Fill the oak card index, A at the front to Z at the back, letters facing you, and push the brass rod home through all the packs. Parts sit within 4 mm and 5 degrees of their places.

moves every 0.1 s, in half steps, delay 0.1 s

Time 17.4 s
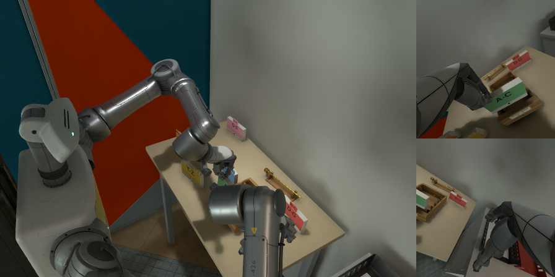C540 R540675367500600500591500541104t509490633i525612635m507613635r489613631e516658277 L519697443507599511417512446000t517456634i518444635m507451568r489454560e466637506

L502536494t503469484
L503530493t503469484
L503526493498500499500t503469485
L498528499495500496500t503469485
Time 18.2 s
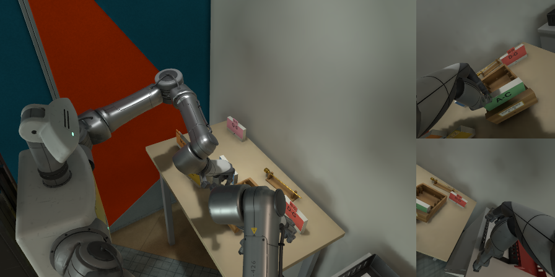C540 R540675367500600500591500541104t509490633i525612635m507613635r489613631e516658277 L519713443511599505417512445000t517456634i518444635m507451568r489454560e467647508

L494524504t503469484
L495516502t501484494i503517493
L497506501t500501500i500501500
L497502501i500499500
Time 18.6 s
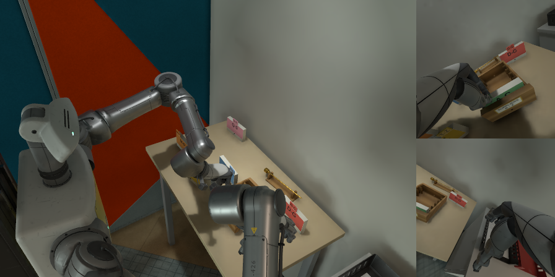C540 R540675367500600500591500541104t509490633i525612635m507613635r489613631e516658277 L518719444513599501417512445000t517456634i518444635m507451568r489454560e466652510

hold
Lt500500499i500500499
Li500499500
Lt499504500i499495500m500500501
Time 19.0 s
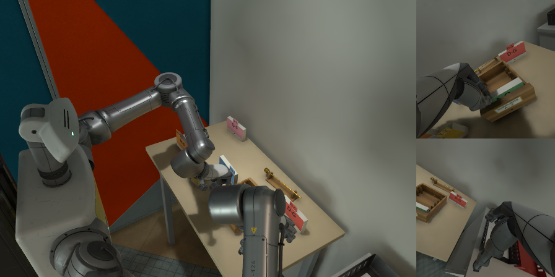C540 R540675367500600500591500541104t509490633i525612635m507613635r489613631e516658277 L518719444513599501417512445000t517458634i518442636m507451568r489454560e466652510

Lt499508500i499491499m500500502r500502505
Lt499507501i499493500m500501507r500503507
Lt499503501m500501505r500502508
L497484501m500501507r500501506
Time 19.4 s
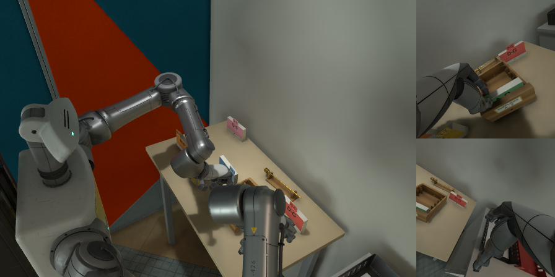C540 R540675367500600500591500541104t509490633i525612635m507613635r489613631e516658277 L518719444513599501417512445006t516465634i517435635m507452571r489456564e466652510

L497466501t500499500m500500506
L511448498i500501500r500500502
L534438494499502502500
L561456492499504504500m500500502
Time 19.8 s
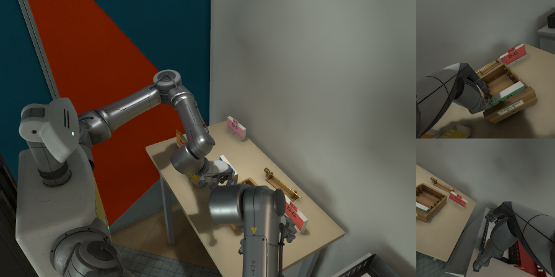C540 R540675367500600500591500541104t509490633i525612635m507613635r489613631e516658277 L519713444513599501417512445006t516465634i517433636m507453579r489457570e465648510

L583486489500504506500
L597506488500504506500
L601510488500504504500r500500501
L600510485499506502500
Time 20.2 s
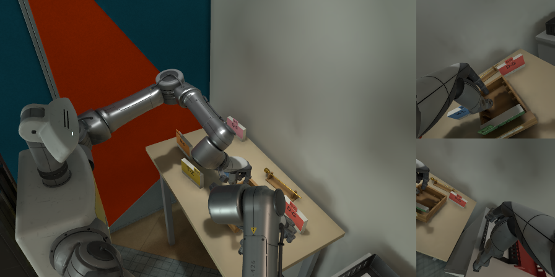C540 R540675367500600500591500541104t509490633i525612635m507613635r489613631e516658277 L535709442508600501416507447005t516465634i517434636m507453580r489456571e470646504

L598510484499506502500
L599510487499504504500
L599512487499504504500
L598512486499506502500
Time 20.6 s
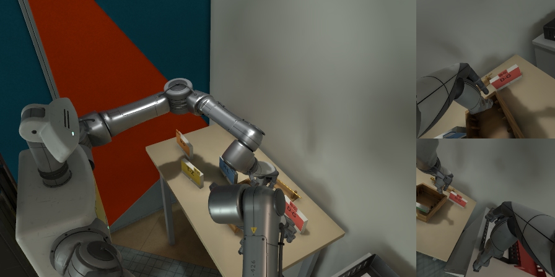C540 R540675367500600500591500541104t509490633i525612635m507613635r489613631e516658277 L557711439504600500414503450005t516465634i517434636m507453580r489456572e478650494

L595510487501506503500
L579508490
L559506493500502500500
L532504495
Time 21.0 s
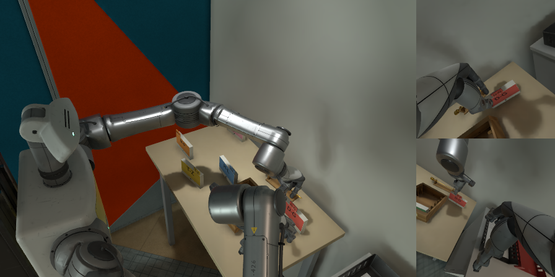C540 R540675367500600500591500541104t509490633i525612635m507613635r489613631e516658277 L576713436499600500412500453005t516465634i517434636m507453580r489456572e485654479

L511502500
L499500502
hold
hold
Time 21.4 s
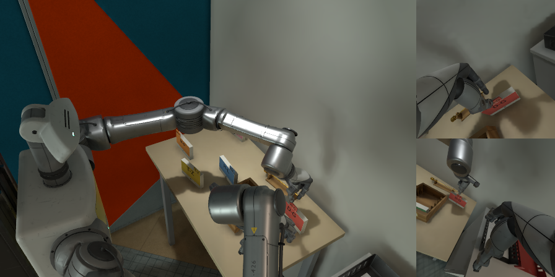C540 R540675367500600500591500541104t509490633i525612635m507613635r489613631e516658277 L581714435499600500412500453005t516465634i517434636m507453580r489456572e487655474

L498512499
L498530499
L498540499e500534494
L497538501
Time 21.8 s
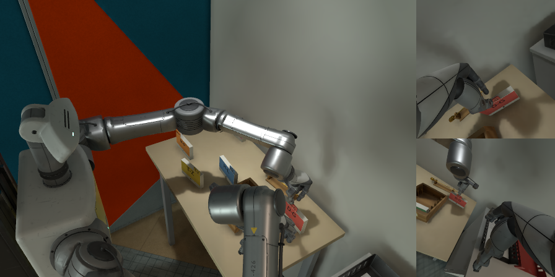C540 R540675367500600500591500541104t509490633i525612635m507613635r489613631e516658277 L581717435500600500412500453005t516465634i517434636m507453580r489456572e487657474

L496524500
L497508503501500498500
hold
Li500501500
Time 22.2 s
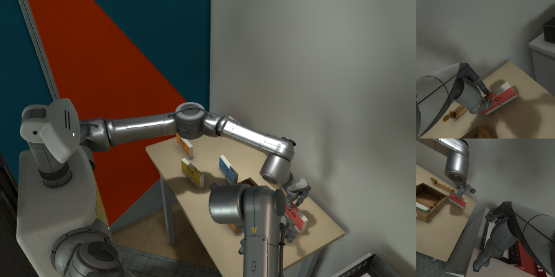C540 R540675367500600500591500541104t509490633i525612635m507613635r489613631e516658277 L581723435500600500412500453005t516465634i517434636m507453580r489456572e487661474

Lt501496500i501505500
Li501506500
Lt501496500i501506500
Lt500496500i500506500
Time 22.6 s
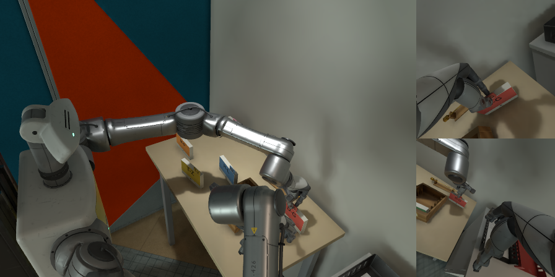C540 R540675367500600500591500541104t509490633i525612635m507613635r489613631e516658277 L581723435500600500412500453000t517462634i518439636m507453580r489456572e487661474

Lt500496500i500506499
Lt501496500
Lt500498500i501504499
Lt502485494i503516494m500500498r500500498
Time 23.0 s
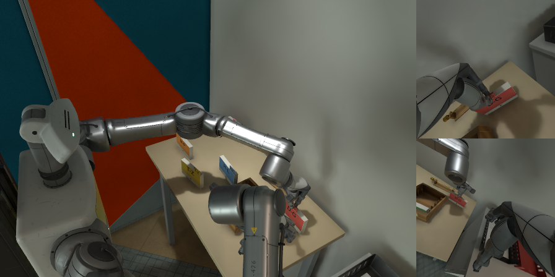C540 R540675367500600500591500541104t509490633i525612635m507613635r489613631e516658277 L581723435500600500412500453000t517459635i518443636m507453580r489456572e487661474

Lt503474488i506528487m500500496r500500497
Lt504468484i507533482
Lt504469485m500500497r500500497
L496484500t504469484i507533482m500500497r500500497
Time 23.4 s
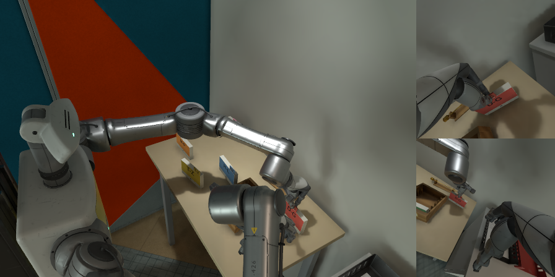C540 R540675367500600500591500541104t509490633i525612635m507613635r489613631e516658277 L581723435500600500412500453000t517457634i518445635m507453577r489456569e487661474

L496466500t504469484m500500497r500500497
L491440501499500497500t504469484m500500497r500499497
L485418501500498496500t504469485m500500497r500499497
L473406504500496496500t504469485m500500497r500499497
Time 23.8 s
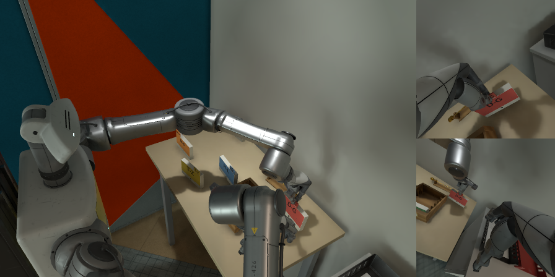C540 R540675367500600500591500541104t509490633i525612635m507613635r489613631e516658277 L581715435502600500412501453000t517457634i518445636m507452573r489456565e487657475

L457406507498496495500t504469485m500500497r500499497
L437416508498496493500t504469485m500500497r500499497
L419430509498496493500t504469485m500499497
L406450511498496495500t504469485r500499499e466472560
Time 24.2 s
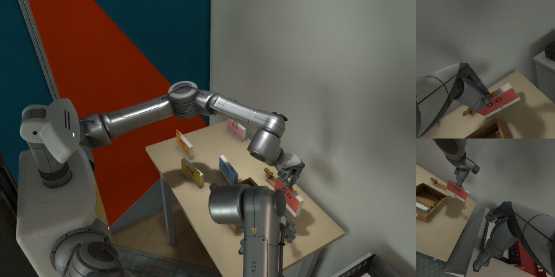C540 R540675367500600500591500541104t509490633i525612635m507613635r489613631e516658277 L571696436507600499413506450000t517457634i518445636m507452569r489454561e482645483

L398468514498496495500t504469485e464482561
L394484515500496496500t504469485e463486556
L392494514499496497500t504469485
L392500512499496497500t504469485
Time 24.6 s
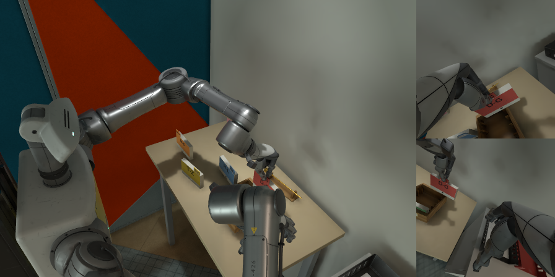C540 R540675367500600500591500541104t509490633i525612635m507613635r489613631e516658277 L550691439512599499415510448000t517457634i518445636m507451568r489454561e474640497

L394502513499496497500t504469485
L410502510499498497500t504469485
L432502508498498499500t504469485
L459502506t504469485
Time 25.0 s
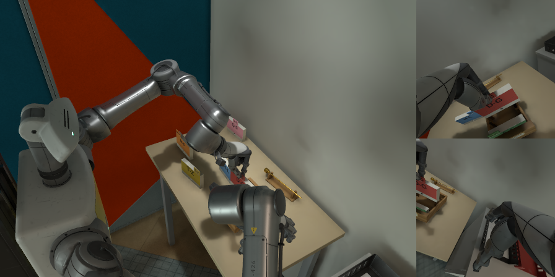C540 R540675367500600500591500541104t509490633i525612635m507613635r489613631e516658277 L531691441516599498417513446000t517457634i518445636m507451568r489454561e466637506

Lt504469485
L496500500t504469485
Lt504469485
Lt504469485
